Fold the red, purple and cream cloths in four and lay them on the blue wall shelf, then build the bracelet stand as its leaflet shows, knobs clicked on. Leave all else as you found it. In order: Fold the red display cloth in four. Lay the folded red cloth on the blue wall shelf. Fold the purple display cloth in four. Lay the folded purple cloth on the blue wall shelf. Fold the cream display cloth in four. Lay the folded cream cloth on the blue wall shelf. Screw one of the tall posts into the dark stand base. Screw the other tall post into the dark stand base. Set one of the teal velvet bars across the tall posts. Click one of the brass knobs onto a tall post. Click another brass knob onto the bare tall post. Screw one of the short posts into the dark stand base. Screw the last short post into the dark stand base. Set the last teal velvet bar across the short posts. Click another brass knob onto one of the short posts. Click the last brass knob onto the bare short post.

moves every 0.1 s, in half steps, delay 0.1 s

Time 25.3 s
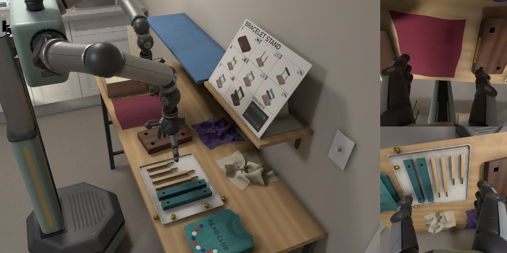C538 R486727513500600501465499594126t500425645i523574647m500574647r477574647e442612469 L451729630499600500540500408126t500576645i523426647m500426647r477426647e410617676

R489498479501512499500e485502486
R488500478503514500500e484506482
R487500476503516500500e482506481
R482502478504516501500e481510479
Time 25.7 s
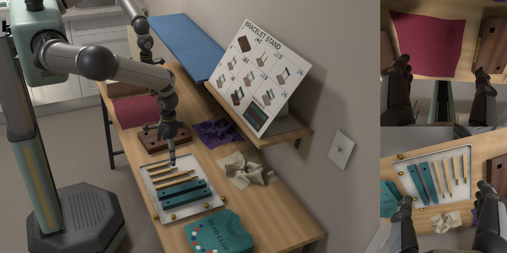C538 R485727508501600503475497597126t500425645i523574647m500574647r477574647e438612465 L451729630499600500540500408126t500576645i523426647m500426647r477426647e409617676

R480504481506516500500e477518475
R480508484507518501500e475522471
R476510488507520501500e477524475
R473514494509520503500
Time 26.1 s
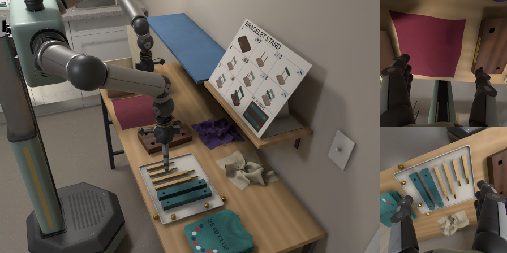C538 R481729504501600507488493599126t500425645i523574647m500574647r477574647e432616459 L451729629499600500540500408126t500576645i523426647m500426647r477426647e410617676

R472518501510518504500
R469520509511518505500e478540474
R467522518511516505500e478548474
R465526528513516507500e484552482
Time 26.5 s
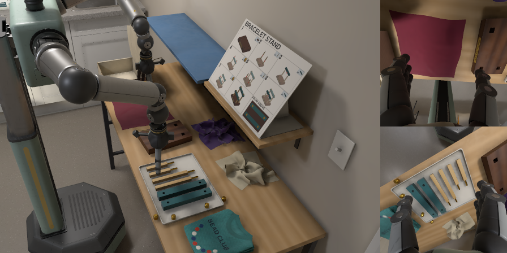C538 R476733505499599515502485599126t500425645i523574647m500574647r477574647e426623453 L451729630499600500540500408126t500576645i523426647m500426647r477426647e410617676

R466528539514514508500e488560486
R466526551517512508500e488564486 L497498503
R465524560517510508500e493570490
R465522572517506508500
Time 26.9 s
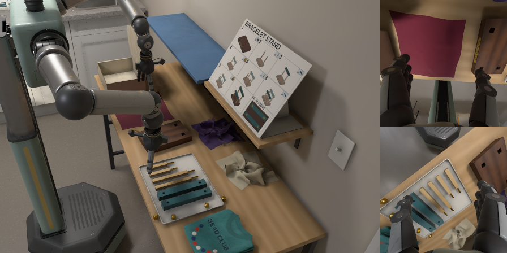C538 R469740514496596527514474596126t500425645i523574647m500574647r477574647e423634450 L451729630499600500540500408126t500576645i523426647m500426647r477426647e409617676

R467520582516504509500
R466516589516502509500e517568514
R466510594516500509500e523558519
R466504597514496508500e532554527
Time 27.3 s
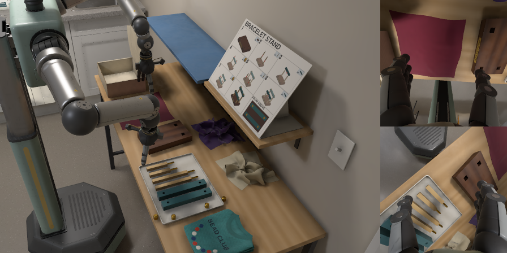C538 R462744532490592539519464591126t500425645i523574647m500574647r477574647e425648450 L451729630499600500540500408126t500576645i523426647m500426647r477426647e409617676

R463500597512492508500e535556533
R463496600512490508500e541550538
R463492597510488507500e545540542
R462486593507486504500e550532549
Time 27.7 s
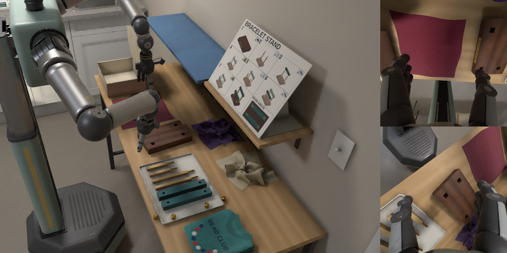C538 R454744553482587546516457589126t500425645i523574647m500574647r477574647e432659457 L451730630499600500540500408126t500576645i523426647m500426647r477426647e410617676

R460484586506484503500e551520551
R460482580504484501500e554512556
R461482573500482500500e556506561
R464482562497482497500e554496562
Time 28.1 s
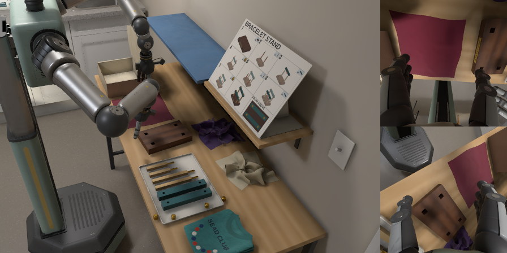C538 R446741572474585546507454588126t500425645i523574647m500574647r477574647e443664468 L451730630499600500540500408126t500576645i523426647m500426647r477426647e409617676

R466484551496482496500e551486559
R467486541494482495500e548478559
R471486533491480492500e549470562
R477488525490482490500e544464561
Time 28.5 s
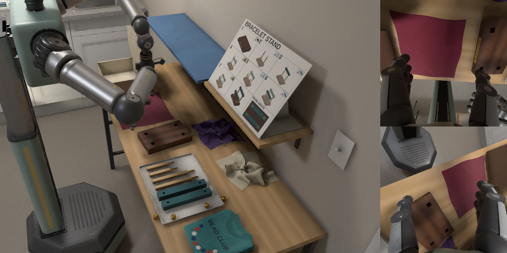C538 R439738582471587539493457590126t500425645i523574647m500574647r477574647e454661481 L451729630499600500540500408126t500576645i523426647m500426647r477426647e410617676

R482490516488484489500e538460555
R489492509488486489500e533458556
R494492500487486488500e530450556
R500494494485488486500e526450554
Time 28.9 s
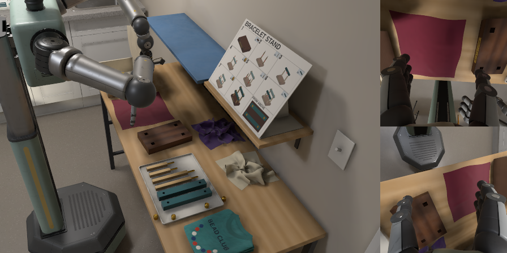C538 R436737585474592529479466592126t500425645i523574647m500574647r477574647e462653493 L451729630499600500540500408126t500576645i523426647m500426647r477426647e410617676

R504494490485488486500e520452546
R508494488485490486500e517450546
R511494486487492485500e513450542 Le501504499
R515494484487494485500e508452541
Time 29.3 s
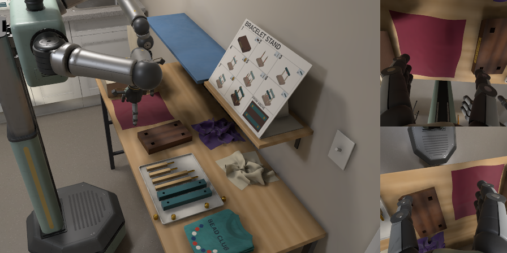C538 R437736583482597517468478592126t500425645i523574647m500574647r477574647e467642503 L451730630499600500540500408126t500576645i523426647m500426647r477426647e410617676

R516492483488494486500e505456532
R518492481488494486500e504458528
R518492481488496489500e501464528
R516492483490498490500e499466524
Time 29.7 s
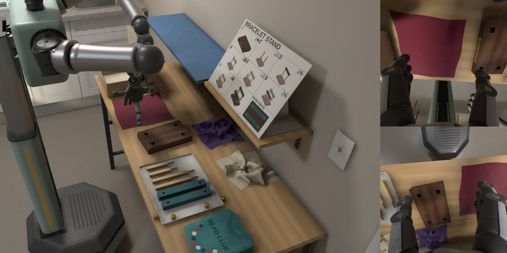C538 R442735579491599508462490592126t500425645i523574647m500574647r477574647e468632510 L451730630499600500540500408126t500576645i523426647m500426647r477426647e410617676

R514492485493498490500e498470523
R511492488493498490500e501476517
R510492490494500492500e499482516
R507494493496500496500e499486510
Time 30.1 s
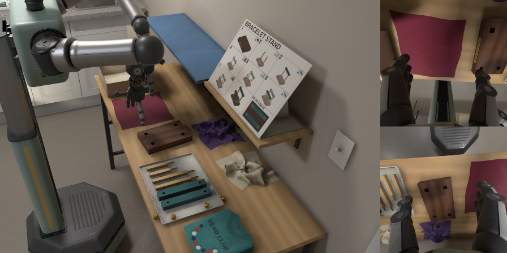C538 R445733576498600502461498592126t500425645i523574647m500574647r477574647e468625514 L451729630499600500540500408126t500576645i523426647m500426647r477426647e410617676

R504496496497500497500e499492507
R501498499e500496503
hold
hold
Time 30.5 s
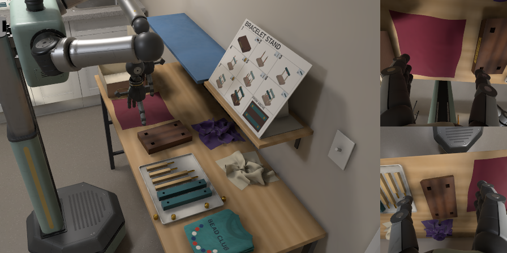C538 R446733575500600500461500592126t500425645i523574647m500574647r477574647e467623515 L451730630499600500540500408126t500576645i523426647m500426647r477426647e410617676

hold
hold
hold
R496498502
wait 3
R496498502t500503500i500497500m500497500r500497500 L496498502500496500500t500496500i500504500m500504500r500504500
Rt500507500i500493500m500493500r500493500 L493498502500492500500t500493500i500507500m500507500r500507500
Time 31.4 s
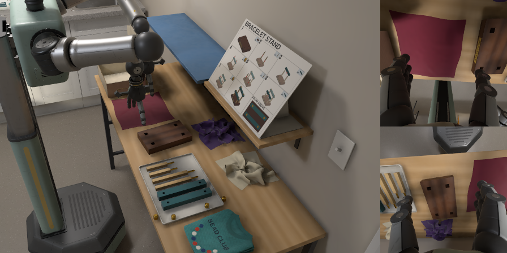C538 R446733575500600500461500592126t500425645i523574647m500574647r477574647e467623515 L451730630499600500540500408126t500576645i523426647m500426647r477426647e410617676

R494498503t500509500i500491500m500491500r500491500 L490498505500488500500t500490500i500509500m500509500r500509500
R493498504t500510500i500490500m500490500r500490500 L487498507500482500500t500490500i500510500m500510500r500510500
R492498506t500509500i500490500m500490500r500490500 L483498509500472500500t500491500i500510500m500510500r500510500
R492500509t500508499i500489499m500489499r500489499 L479500511500466500500t500492500i500511500m500511500r500511500
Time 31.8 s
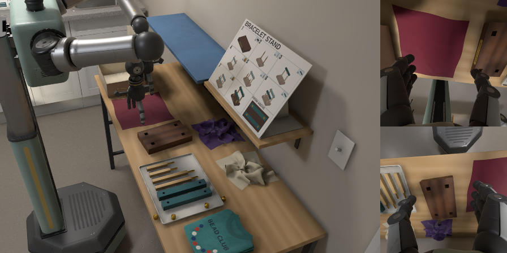C538 R445733575500600500461500592112t500434646i523564647m500564647r477564647e468623516 L450729631499600500548500412112t500566645i523436647m500436647r477436647e409617678

R492500509t500506499i500489499m500489499r500489499 L478500512499464499500t500494500i500511500m500511500r500511500
R492500509t500506500i500489500m500489500r500489500 L478498512501466499500t500494500i500511500m500511500r500511500
R490500507t500507500i500490500m500490500r500490500 L478498512500464500500t500493500i500511500m500511500r500511500
R490500507t500508499i500489500m500489500r500489500 L479498511500464500500t500492499i500511500m500511500r500511500
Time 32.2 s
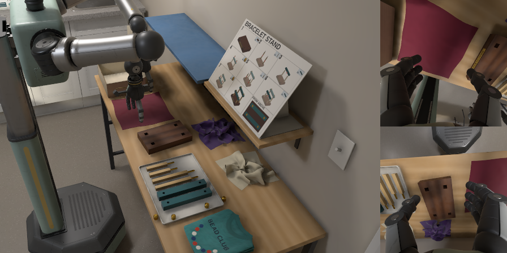C538 R444733577500600500461500592090t500442645i523550646m500550646r477550646e468623519 L446730633500600500569500428091t500558646i523450647m500450647r477450647e406619682

R492500509t500509499i500489500m500489500r500489500 L479500511500464500500t500491499i500511500m500511500r500511500
R490502510t500510500i500488500m500488500r500488500 L478500512500464500500t500491500i500512500m500512500r500512500
R490502510t500510500i500488500m500488500r500488500 L478500512500464500500t500490500i500512500m500512500r500512500
R490502510t500510500i500490500m500490500r500490500 L479498511500466500500t500490500i500506500m500506500r500506500e490502513
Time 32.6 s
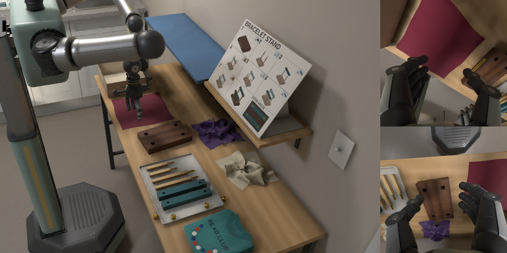C538 R442734579500600500461500592068t500451645i523537646m500537646r477537646e468624521 L441730635500600500586500449069t500549645i523463647m500463647r477463647e404621687

R492502509t500510500i500495500m500495500r500495500 L479498511500466500500t500490500i500505500m500505500r500505500e489502514
R490502510t500510500i500497500m500497500r500497500 L480500509500464500500t500490500i500504500m500504500r500504500e489504514
R489502509t500511500i500498500m500498500r500498500 L480500509500464500500t500489500
R489502509t500504500i500497500m500497500r500497500 L479498511501464499500t500496499i500503499m500503499r500503499
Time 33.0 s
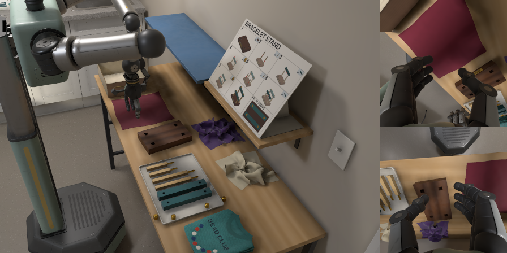C538 R441734581500600500461500592049t500462645i523529647m500529647r477529647e468624524 L437730638500600500596500474050t500538645i523471647m500471647r477471647e401621690

R490502510t500516496i500490498m500490498r500490498 L479500511500464500500t500483496i500510498m500510498r500510498
R490502510t500502500i500499500m500499500r500499500 L480500509500466500500t500498500i500501500m500501500r500501500
R490502510t500501500 L480500509500466500500t500496500i500501500m500501500r500501500
R490504510t500498501i500505501m500505501r500505501 L480500509500464500500t500502501i500496501m500496501r500496501
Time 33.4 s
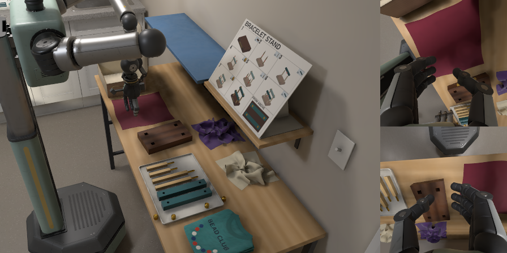C538 R439735584500600500461500592031t500473644i523522646m500522646r477522646e469625528 L433730640500600500600500500032t500527644i523477646m500477646r477477646e398623694

R490504510t500500501 L479500508500464500500
R490504510 L479500508500466500500
R490504510 L480500509500466500500
R490502510 L480500509500464500500
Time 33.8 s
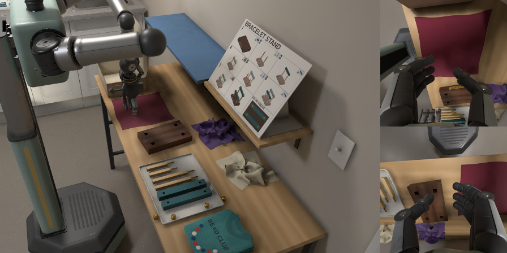C538 R437736586499600500461500592038t500471645i523527647m500527647r477527647e469626531 L429730642500600500596500527037t500528645i523474647m500474647r477474647e395625697

R490502510 L480500509500464500500e489504512
R489504512 L482500508500464500500e489502512
R490504513 L482502508500464500500e489504512
R490504513 L479502508500466500500
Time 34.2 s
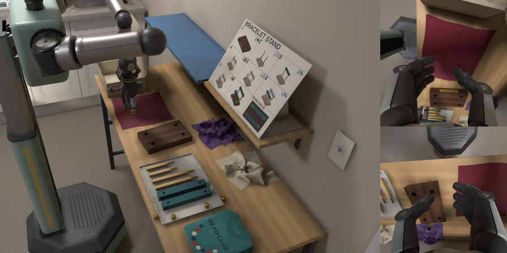C538 R435737589499600500461500592038t500471645i523527647m500527647r477527647e469627535 L426730644500600500585500552037t500528645i523474647m500474647r477474647e392625700

R490504513 L479502508500466500500
R488506513 L479504508500464500500
R489506514 L482504508500464500500
R489506514501498499500 L482504508500464500500
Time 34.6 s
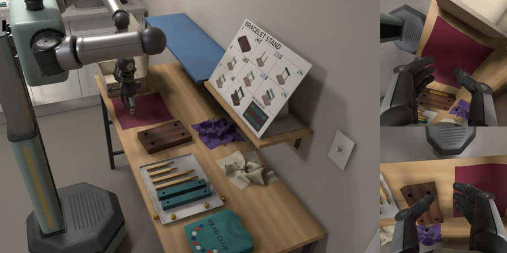C538 R434739592499600500461500592038t500471645i523527647m500527647r477527647e468629539 L421732646500600500569500573037t500528645i523474647m500474647r477474647e390627703

R490506513 L479504508500466500500
R490506513 L479506508500466500500
R489508514e496502521 L482508508500464500500
R488510513 L482508508500464500500e489502509
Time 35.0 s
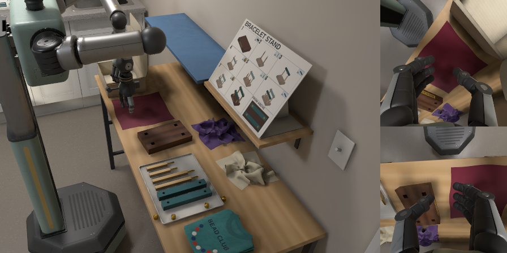C538 R432740595500600500460500592038t500471645i523527647m500527647r477527647e468630543 L418733648500600500547500588037t500528645i523474647m500474647r477474647e386629705

R488510513 L480508506500464500500e490502507
R490510513 L483508506500464500500e489508509
R490510513 L482510505500466500500
R490510513 L482512505500466500500
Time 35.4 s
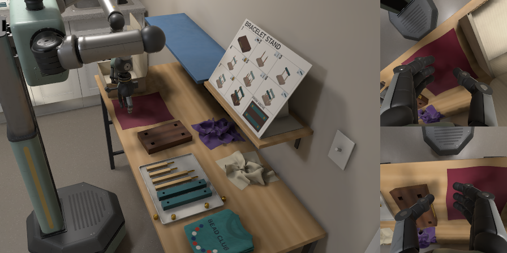C538 R429743598500600500460500592038t500471645i523527647m500527647r477527647e467631548 L414735650500600500521500598037t500528645i523474647m500474647r477474647e384631707

R490512513 L483512503500464500500
R489514512 L485514505500464500500
R490514510 L485514505500464500500
R492516512 L486516503500466500500
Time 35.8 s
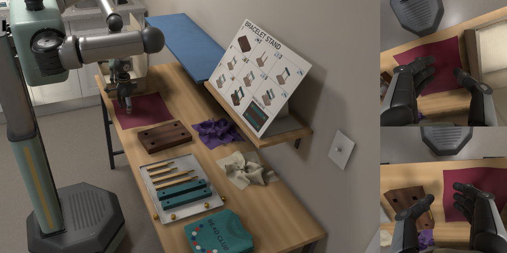C538 R427745602500600500460500592038t500471645i523527647m500527647r477527647e466634552 L411738651500600500495500600037t500528645i523474647m500474647r477474647e381634709

R490522510 L484524502500470500500
R492526509 L487536502501476499500
R492534509 L489554500500482500500
R493542507 L490568499500484500500e506542497
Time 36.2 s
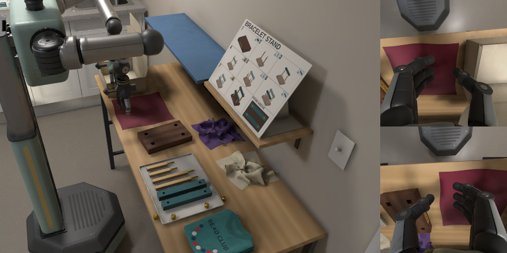C538 R426750604500600500460500592038t500471645i523527647m500527647r477527647e465638556 L408744652500600500472500596037t500528645i523474647m500474647r477474647e380639710

R495538506 L489564500500486500500
R493532504 L492552500501488499500
R496520502 L496534499501492499500
R497512500 L497520497500496500500
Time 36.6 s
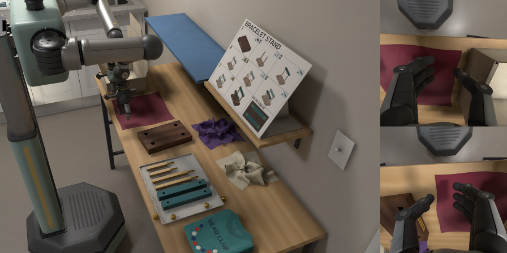C538 R425759606500600500460500592038t500471645i523527647m500527647r477527647e464645559 L406758653500600500462500593037t500528645i523474647m500474647r477474647e380648710

L497508497
hold
hold
hold
hold
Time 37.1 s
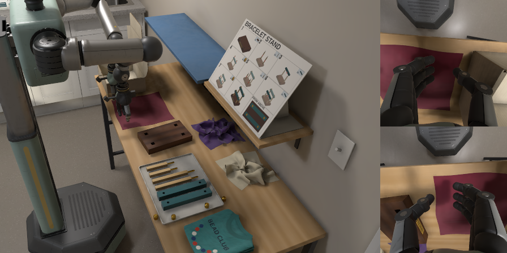C538 R424760606500600500460500592038t500471645i523527647m500527647r477527647e463646559 L405760653500600500460500592037t500528645i523474647m500474647r477474647e380650709

R500498497 L498496496
R500498494
hold
hold
hold
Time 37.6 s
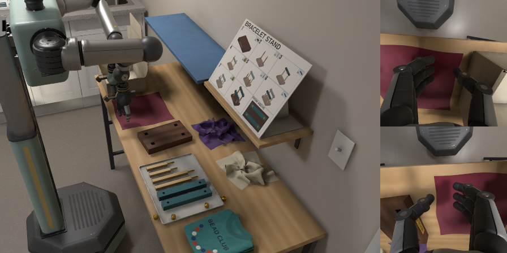C538 R424760606500600500460500592038t500471645i523527647m500527647r477527647e463646559 L405760653500600500460500592037t500528645i523474647m500474647r477474647e380650709

R497500500 L499500499
R496502502 L499502499
R493506502 L496504499
R492508503 L496508499
R490512505e492504517 L496512502
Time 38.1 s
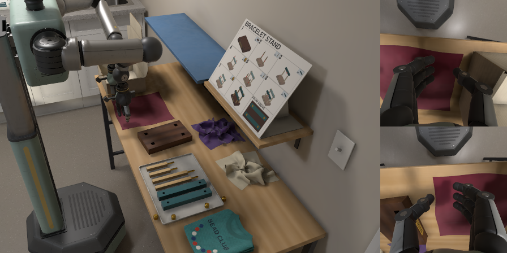C538 R424761607500600500460500592038t500471645i523527647m500527647r477527647e463647559 L405761653500600500461500592037t500528645i523474647m500474647r477474647e380650709

R490516505e492506517 L496516502
R492518503e493516510 L496518502
R492518500 L497518500
R496518499 L499518499
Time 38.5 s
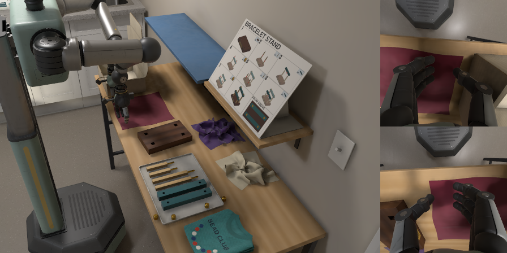C538 R422765608500600500460500592038t500471645i523527647m500527647r477527647e462649562 L405765654500600500460500592037t500528645i523474647m500474647r477474647e380652709

R499520499 L498518496
R499516499 L498514496
R500512497 L499512499
R500508497 L499508499
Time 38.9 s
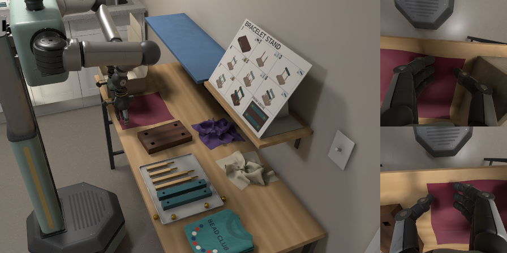C538 R421769608500600500460500592038t500471645i523527647m500527647r477527647e461652563 L404769653500600500460500592037t500528645i523474647m500474647r477474647e380655709

R500504497 L500504497
hold
hold
hold
R499502499 L499500499
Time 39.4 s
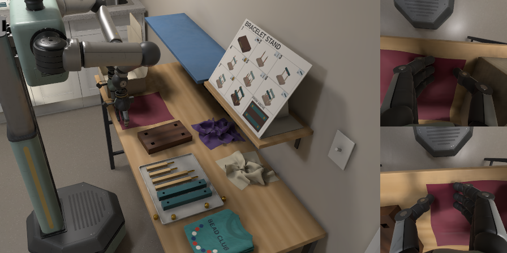C538 R421770608500600500460500592038t500471645i523527647m500527647r477527647e461653563 L404770653500600500461500592037t500528645i523474647m500474647r477474647e380656709

R499504499 L499502499
R497504497 L499504499
R499504499 L500504497
hold
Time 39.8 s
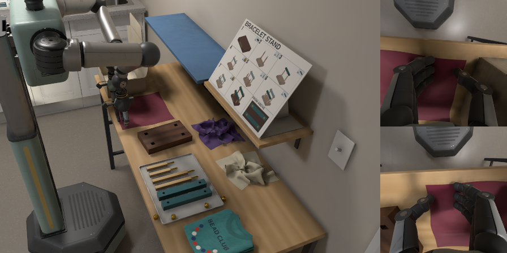C538 R421771608500600500460500592038t500471645i523527647m500527647r477527647e461654563 L404771654500600500461500592037t500528645i523474647m500474647r477474647e380656709

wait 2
L497500497
R500500497
L499502499
R500502497
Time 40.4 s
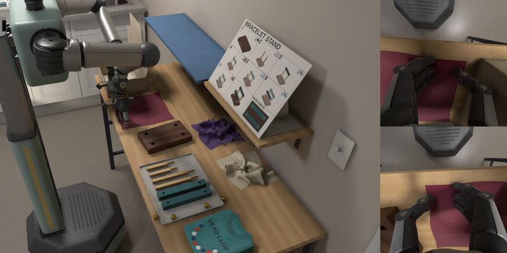C538 R421771608500600500460500592038t500471645i523527647m500527647r477527647e461654563 L404771653500600500461500592037t500528645i523474647m500474647r477474647e380657708

hold
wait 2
Li500499500
R497500497 L500500497
L500502497
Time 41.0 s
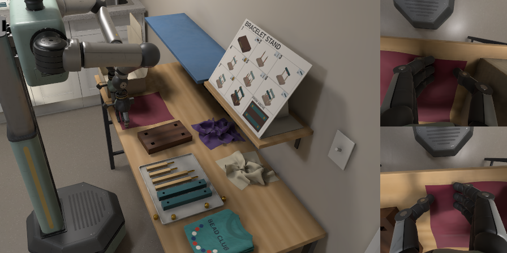C538 R422772608500600500460500592038t500471645i523527647m500527647r477527647e461655563 L404772654500600500460500592037t500528645i523473647m500474647r477474647e380657708

R499502499
L499502499m500499500
Lr500499500
Li500498500
hold
Lm500498500
hold
R500502497 Lr500499500
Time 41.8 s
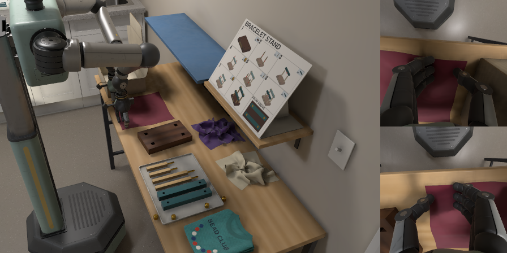C538 R421772608500600500460500592038t500471645i523527646m500527646r477527647e460655563 L404772654500600500460500592038t500528645i523473646m500473646r477473646e380657708

hold
Ri500501501 Lm500499501
Lr500499500
Lt500501501i500499501
R500504497
Lm500498501
Rt500502500i500499501m500499500r500498500 Lt500499500i500500501m500501500r500501500
R499502499t500505500i500496500m500495500r500495500 L500502494t500495500i500504500m500505500r500505500
R499502501t500505500 L501502493i500505500
R497502503t500505500i500495500m500495500r500495500 L501502493t500495500i500505500m500505500r500505500
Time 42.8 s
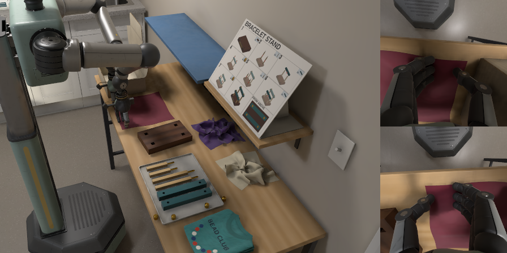C538 R421772608499600501460499592035t500473645i523525646m500526646r477525647e461655563 L405772653500600500460500592035t500527645i523475647m500475647r477474646e380657708

R497502503t500505500i500496500m500495500r500495500 L501502493t500495500i500505500m500505500r500505500
R497502503t500505500i500496500m500495500r500495500 L501502493t500495500i500505500m500505500e511500494
R497502503t500505500i500496500m500495500r500495500 L500502494t500495500i500504500m500504500r500505500e510498495
R497502503t500505500i500496501m500495500r500495500 L500502494t500495500i500504500m500504500r500504500e508502494
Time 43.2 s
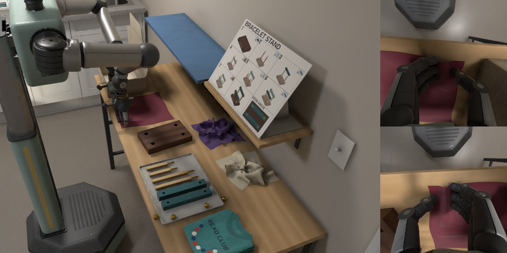C538 R421772610499600500460499592023t500479645i523520646m500520646r477519647e460655564 L405772652500600500461500592024t500522645i523480646m500481646r477480646e382657707

R497502503t500505500i500497501m500495500r500495500 L501502493t500495500i500504500m500504500r500505500e507504496
R497502503t500505500i500496501m500495500r500495500 L501502493t500495500i500504500m500504500r500505500e506504497
R497502503t500505500i500496500m500495500r500495500 L501502493t500494500i500504500m500504500r500505500e507502496
R497502503t500505500i500496500m500495500r500495500 L501502493t500494500i500504500m500504500r500505500e507502496
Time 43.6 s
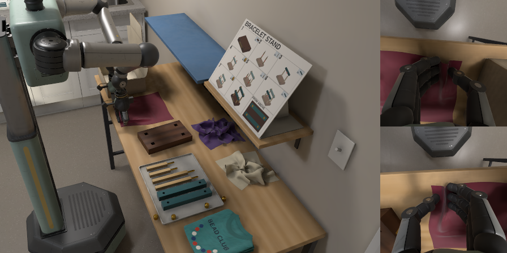C538 R420772611499600500460499592013t500484645i523515646m500514646r477514647e459656565 L406772651500600500461500592014t500517645i523485646m500485646r477485647e383657707

R497502503t500505500i500496500m500495500r500495500 L501502493t500494500i500504500m500504500r500505500e507502496
Rt500505500i500496501m500495500r500495500 L500502494t500494500i500504501m500504501r500505500
Rt500506500i500496501m500495500r500495500 L498502496t500494500i500504501m500504501r500505500
Rt500506500i500496501m500494500r500494500 Lt500494499i500505500m500505500r500506500
